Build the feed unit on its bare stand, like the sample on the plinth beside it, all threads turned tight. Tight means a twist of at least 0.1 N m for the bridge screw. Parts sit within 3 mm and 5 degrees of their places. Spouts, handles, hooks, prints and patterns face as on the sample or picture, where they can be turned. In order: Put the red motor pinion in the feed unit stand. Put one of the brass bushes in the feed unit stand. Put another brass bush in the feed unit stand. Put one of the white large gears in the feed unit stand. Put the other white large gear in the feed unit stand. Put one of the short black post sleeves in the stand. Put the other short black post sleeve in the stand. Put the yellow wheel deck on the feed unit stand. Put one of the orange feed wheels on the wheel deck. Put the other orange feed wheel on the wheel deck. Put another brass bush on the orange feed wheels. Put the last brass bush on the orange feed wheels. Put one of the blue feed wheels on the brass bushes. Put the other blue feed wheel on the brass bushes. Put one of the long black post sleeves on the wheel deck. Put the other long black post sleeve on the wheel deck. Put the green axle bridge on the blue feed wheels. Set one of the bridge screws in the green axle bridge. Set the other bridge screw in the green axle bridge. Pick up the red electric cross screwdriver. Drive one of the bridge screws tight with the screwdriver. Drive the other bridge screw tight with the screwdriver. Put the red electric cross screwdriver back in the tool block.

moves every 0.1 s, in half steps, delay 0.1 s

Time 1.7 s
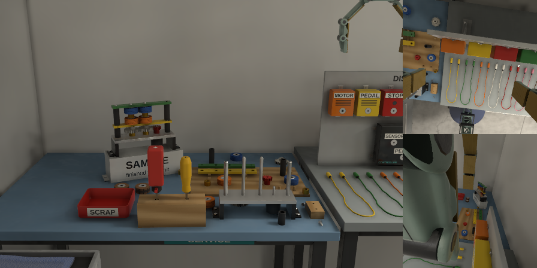C517 R638531595500600500600500499176e647386494

R500462500e499460501
R500460500e500460500
R500458500e500460500
R500462500e499460501
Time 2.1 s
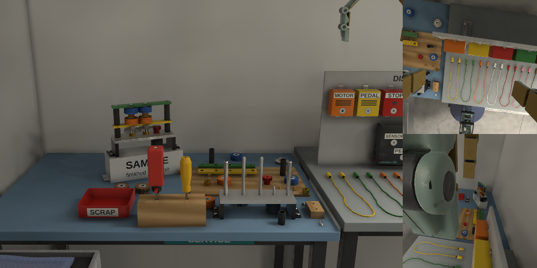C517 R638522595500600500600500499176e647377494

R500472500e500462506
R500482500e500474506
hold
hold
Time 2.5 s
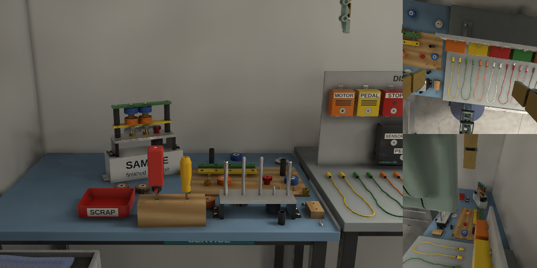C517 R638518595500600500600500499176e647372495

hold
hold
hold
B500500502
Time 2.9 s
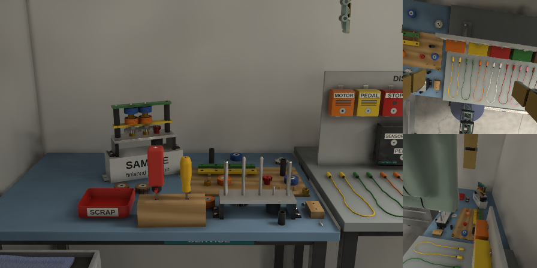C517 R638518595500600500600500499176e647372495

B500500510
B500500523
B500500538
B500500551
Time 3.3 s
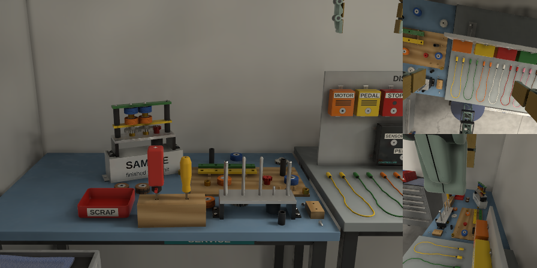C517 R622518593500600500600500508176e641372494

B500500561
R499500499 B500500568
B500500572
B500500573
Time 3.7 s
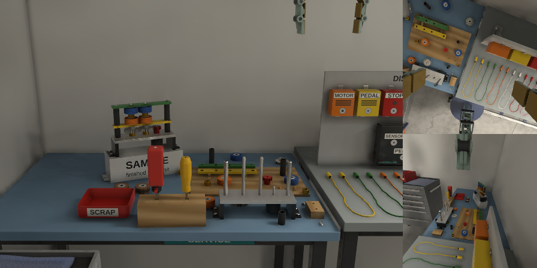C517 R583518583501600500596499528176e623372490

B500500570
B500500564
B500500555
B500500544
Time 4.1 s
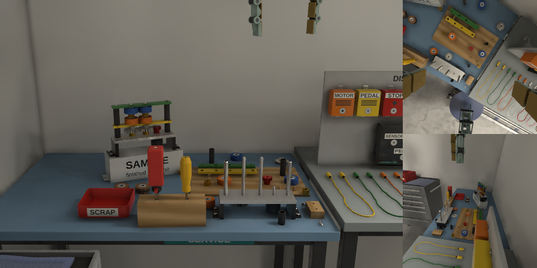C517 R555518568501600500590499544176e607372482

B500500531
B500500516
hold
hold
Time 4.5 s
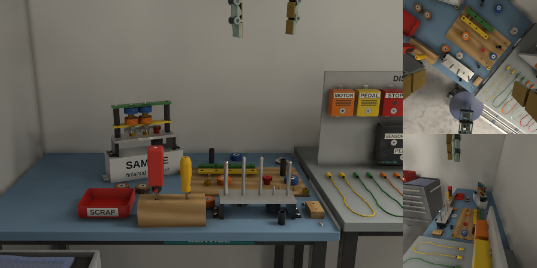C517 R545518562501600500587499549176e603372479

hold
hold
R499502499
R490510493500504500500
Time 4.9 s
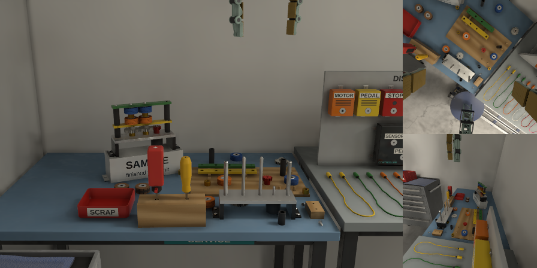C517 R546518562500600500587500549176e603372479

R478520485500510500500
R461536473500520500500
R450548465500526500500
R442556456500530500500
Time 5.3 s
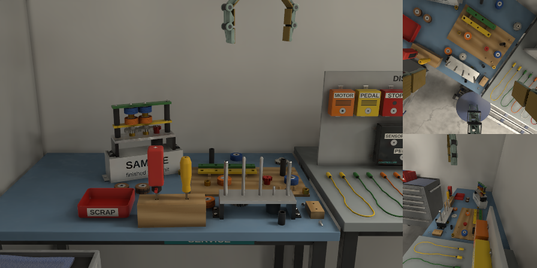C517 R538525557501600500593500537176e598374480

R439560456501530501500
R439558456500530503500
R440556455500530503500
R446554460500528503500
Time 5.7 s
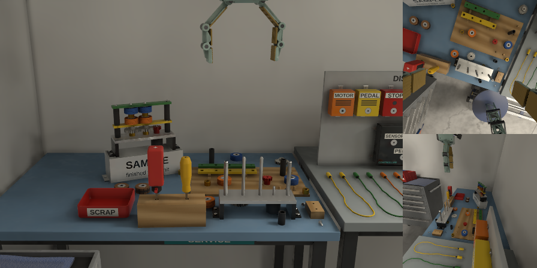C517 R524540546501600500599499511176e587379480

R453546465500524503500
R465532475499516501500
R478520485500510503500
R490510493
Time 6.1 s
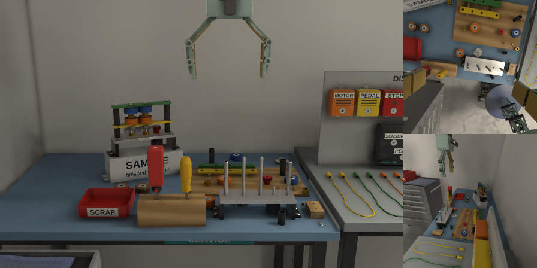C517 R517546542501600500600499500176e580382480

hold
hold
hold
R505510509499494501460
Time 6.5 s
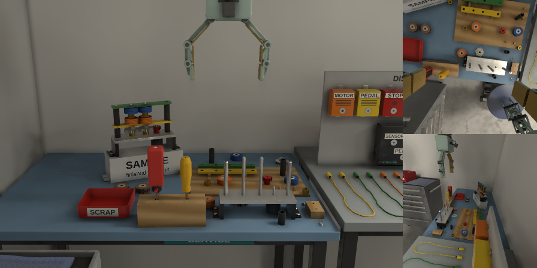C517 R517546541500600500600500499176e580382480

R515522519497486500460
R527540532497476500460
R534552542500470500460
R538558546501466501460
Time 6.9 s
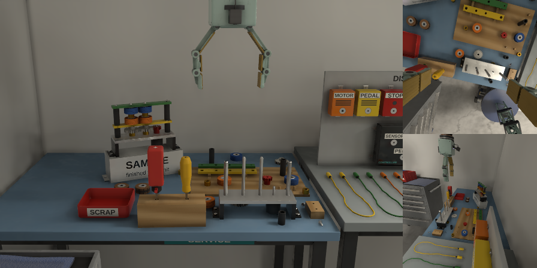C517 R522554548500600499599500516145e580387487

R541562546501464501460
R541562546503464500460
R541564546503464500460
R540564548501464499460
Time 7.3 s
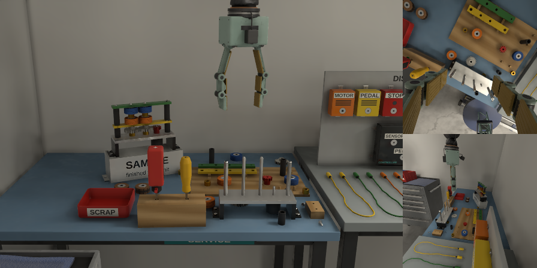C517 R532570559500600498589501546080e580394499

R541566549501464499467
R541568546503464500500
R541570546503464500500
R541572546503464500500
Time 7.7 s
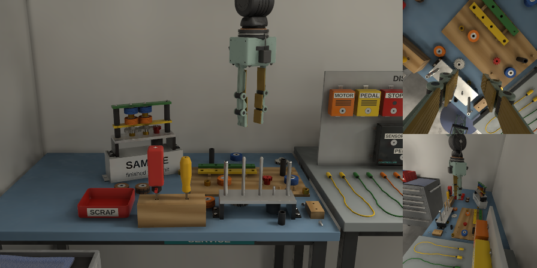C517 R540583568500600498575501566054e581404511

R538574549503466500500
R540576548503466500500
R541582546503464500500
R540588545504464502500
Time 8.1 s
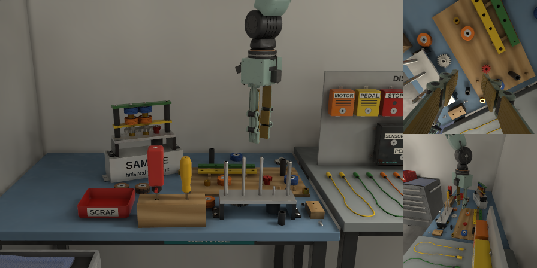C517 R548600578500600498555502584054e582417524

R536590543506468500500
R530588535504474499500
R523582528503480500500
R512562516503488500500
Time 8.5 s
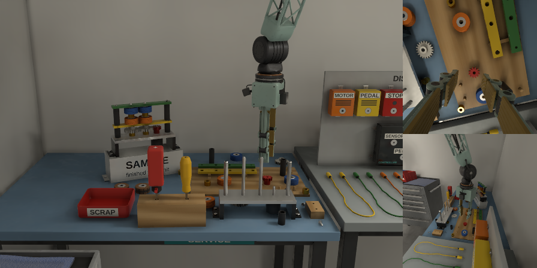C517 R555619586501600498536502593054e583432536

R506540506
R501518501
R501504501503500500500
hold
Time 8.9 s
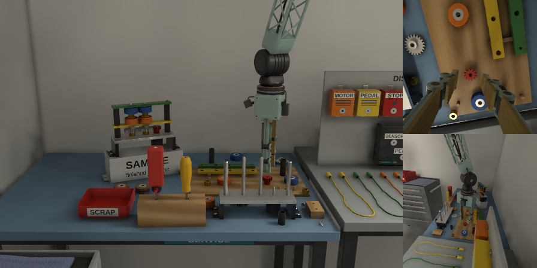C517 R556624587501600499534501594054e582436538

hold
R500516500
R500530500
R500542500
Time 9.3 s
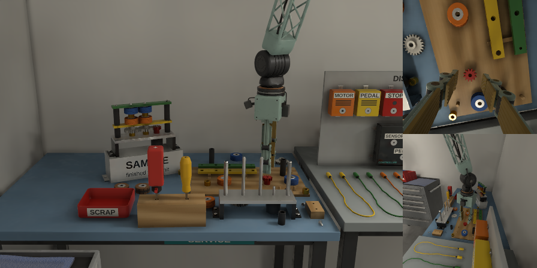C517 R556627587501600499534501594054e582438539

R500542500
R500536500
R500528500
R500514500
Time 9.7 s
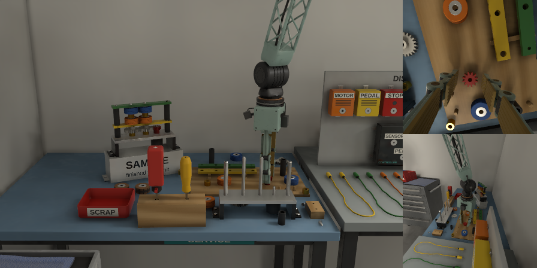C517 R556635587501600499534501594054e580445542

hold
hold
R500500500501500501469
hold
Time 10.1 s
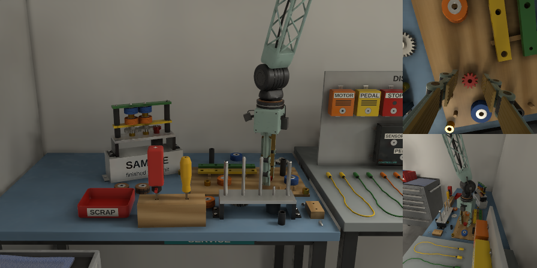C517 R556636587500600500534500594054e580445542

hold
hold
hold
hold
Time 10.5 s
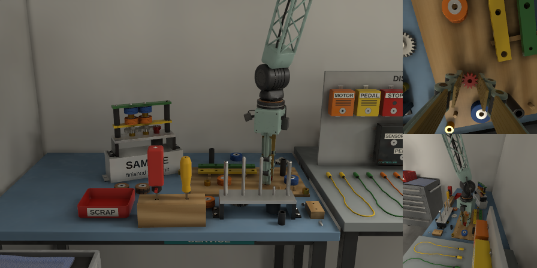C517 R556636587500600500534500594033e580445542

hold
hold
R500482500
R499462496
R498440474500494500500
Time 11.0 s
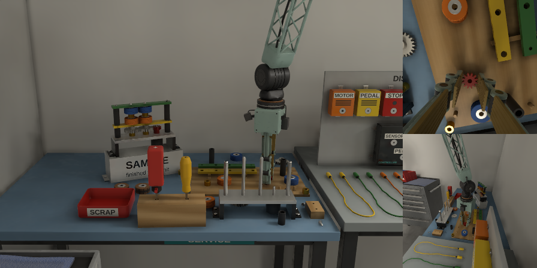C517 R556633587500600500534500594032e581441541

R497432450499490499500
R496436426499486499500
R493448411497482497500
R491460404497480497500
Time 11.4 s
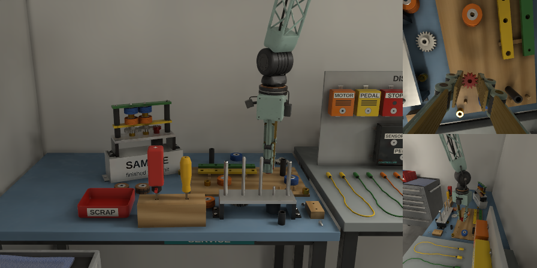C517 R555620575499600502526499596032e580426530

R493464399496480498500
R496470399496480498500
R496476399496480498500
R493488405496480498500
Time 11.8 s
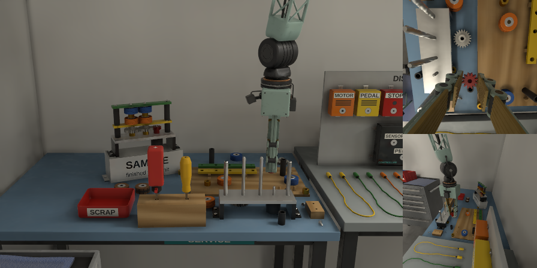C517 R554612554500600502512498599032e576415518

R494500415496482498500
R496512440496488498500
R498518469496494498500
R500514489
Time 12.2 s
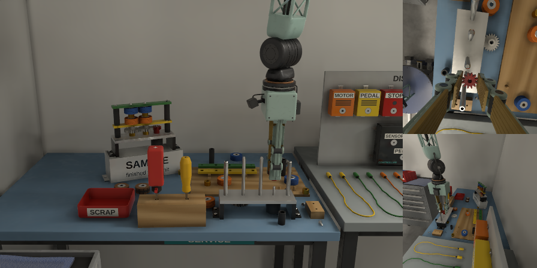C517 R553612538500600502500498600032e570414514

R500508497
hold
hold
R500508500499500501500
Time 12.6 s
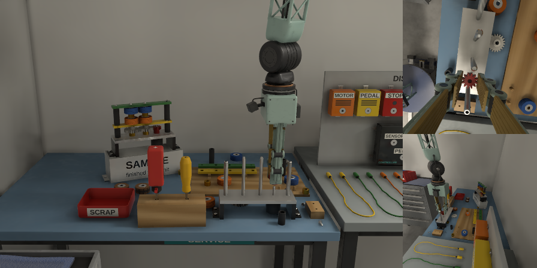C517 R553614537500600500500500600032e570415514

R501514501
R500520503
R500522500
R500528500
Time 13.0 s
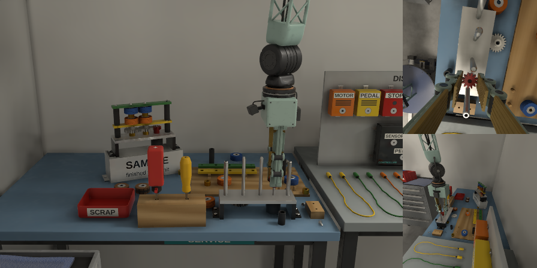C517 R553617538500600499500501600032e569418517

R500538500
R500540500
R500536500
hold
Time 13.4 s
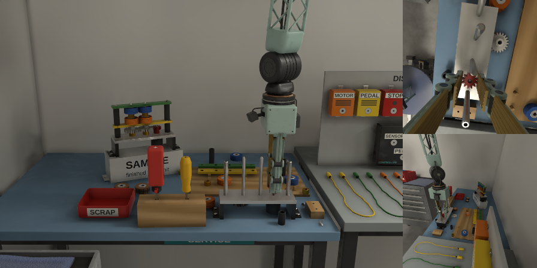C517 R553622538500600500500500600032e567423519

hold
R500514500
hold
R500512500
R500504500
R500498500
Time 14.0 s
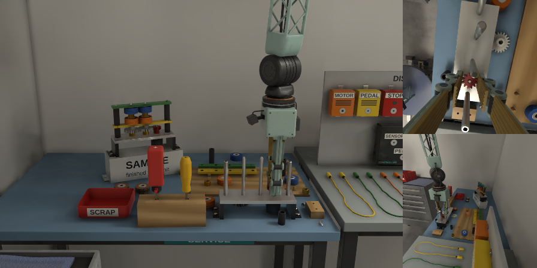C517 R553623538500600500500500600032e567423519

R500496500
hold
hold
R500498500
R500500500500500500513
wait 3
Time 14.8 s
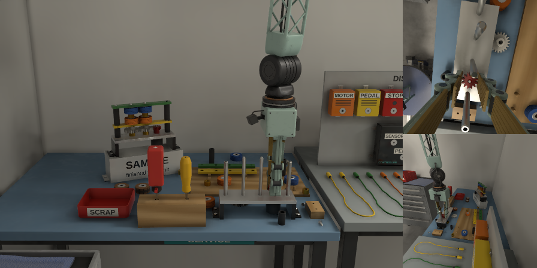C517 R553623538500600500500500600046e567423519

hold
hold
R500496500
R500480500
R500456500
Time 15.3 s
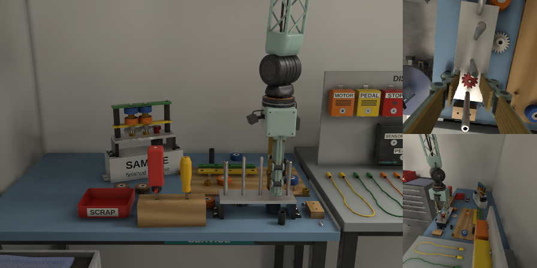C517 R553621538500600500500500600046e568421518

R500426500
R501406501
R507396507
R518400516499500499496
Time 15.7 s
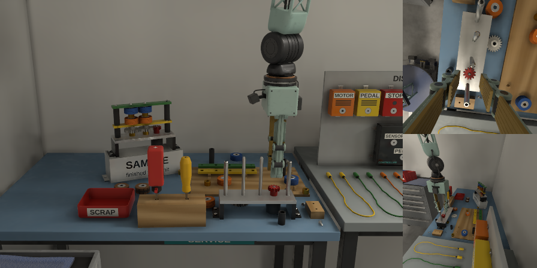C517 R553603538499600500500500600046e576405509

R540424536
R559456557
R569504567
R569540567
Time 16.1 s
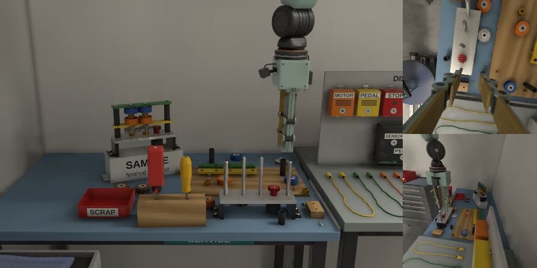C517 R564592549499600500500500600042e589399511

R565564563
R561574558
R555582552
R550586547
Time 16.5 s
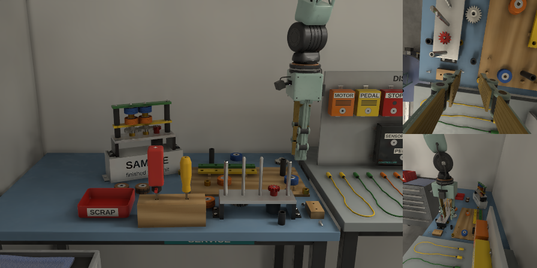C517 R577607561500600498500502600042e595412527

R543588539
R533582529
R521566519
R511544509
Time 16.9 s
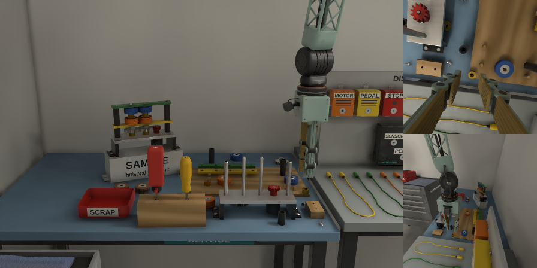C517 R584624568500600498500502600042e597426539

R504520502
R501506501
hold
hold
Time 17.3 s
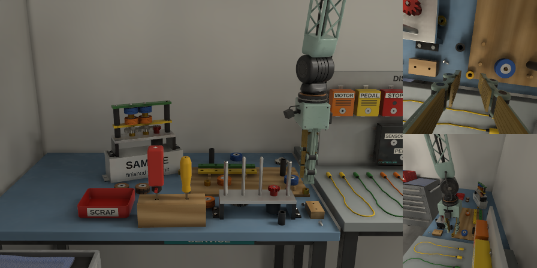C517 R585627568500600499500501600042e597428540

hold
R500514500
R500528500
R500540500
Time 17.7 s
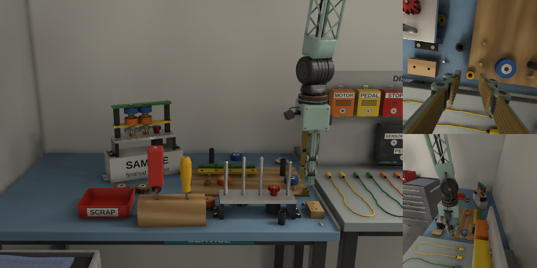C517 R585630568500600499500501600042e596431541

R501540501
R501534501
R500526500
R499512499
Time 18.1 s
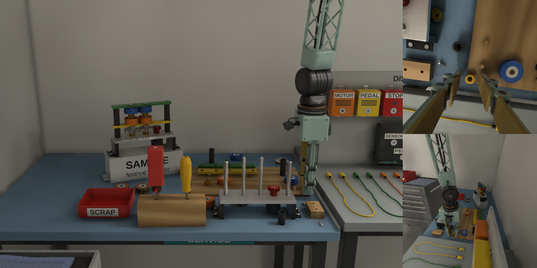C517 R585637568500600499500501600042e595437545

R500504500
hold
hold
R500500500500500500469
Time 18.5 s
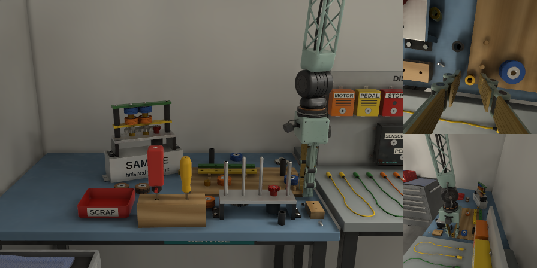C517 R585638568500600500500500600042e595438545

hold
hold
hold
hold
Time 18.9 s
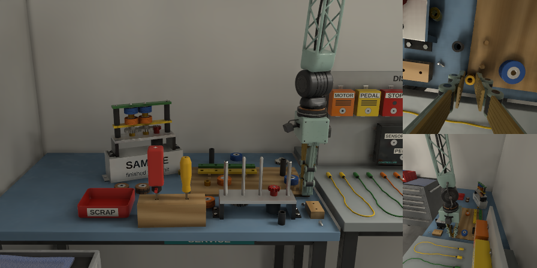C517 R585638568500600500500500600021e595438545

hold
hold
hold
R500482500
R499458499
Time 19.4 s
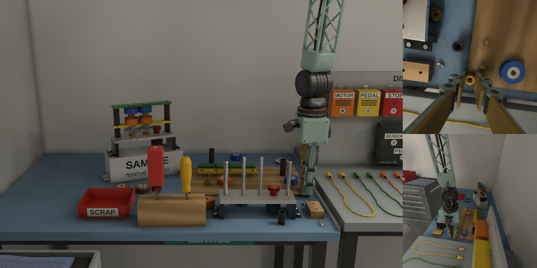C517 R585637568500600500500500600020e595437544

R490430493
R478412485500500500500
R464408474
R451412463
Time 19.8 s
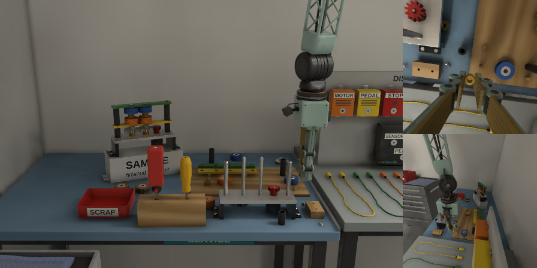C517 R580619565500600501500499600020e595421534

R440422457
R433428453
R429434449
R426440446
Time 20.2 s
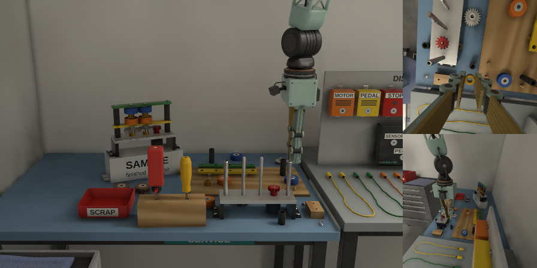C517 R567603555500600501500499600020e587407519

R422444444
R421452443
R422464444
R428478450
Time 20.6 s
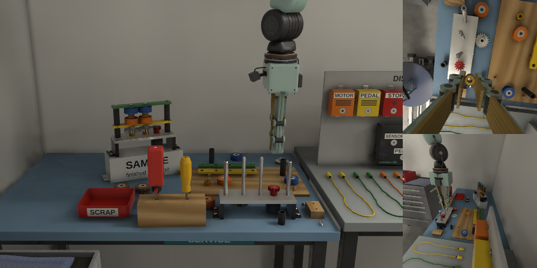C517 R550592543501600501500499600020e579399504

R449498463
R471512478
R489512491
R497506497
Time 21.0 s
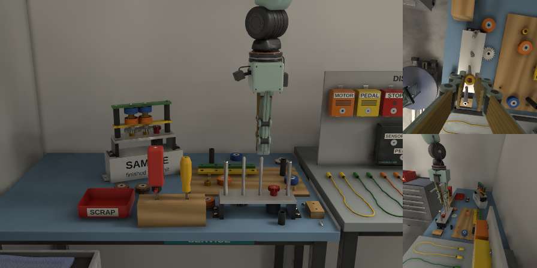C517 R543593537501600500500500600020e574400501

hold
hold
hold
R501508501
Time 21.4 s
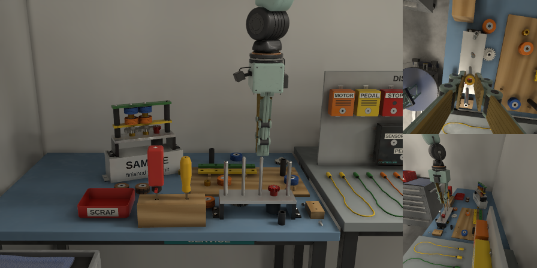C517 R543593537500600500500500600020e574400501

R501516501
R500524503
R500530500
R500550500
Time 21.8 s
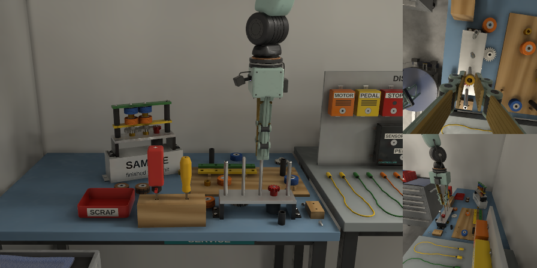C517 R543598538500600500500500600020e572404504

R500572500
R500586500
R500586500
R500572500
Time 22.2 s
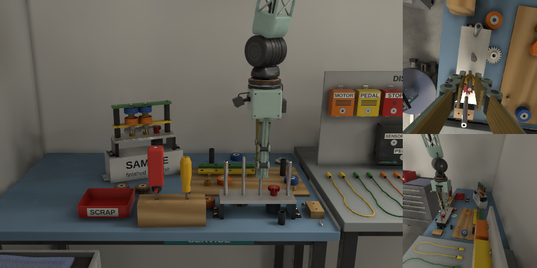C517 R543615538500600499500501600020e565417512

R500558500
R500540500
R500526500
R500510500
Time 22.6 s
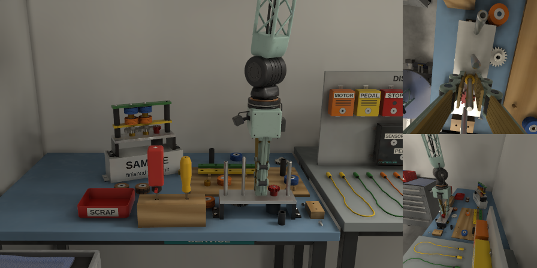C517 R543625538500600500500500600021e561426517

hold
R500502500
hold
R500502500500500500513
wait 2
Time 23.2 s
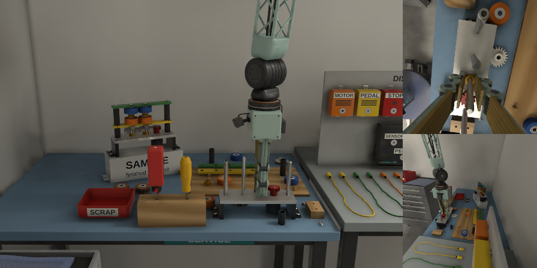C517 R543625538500600500500500600027e561426517

hold
R499498501
R499482501
R500462500
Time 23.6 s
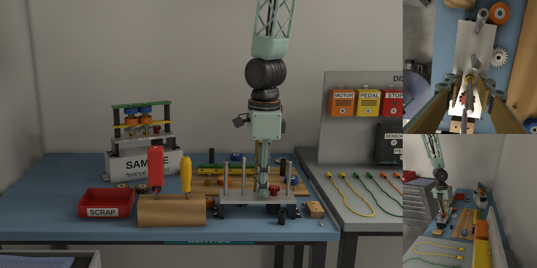C517 R543624538500600500500500600034e562425516

R501432499
R500412500
R500398500
R499396501
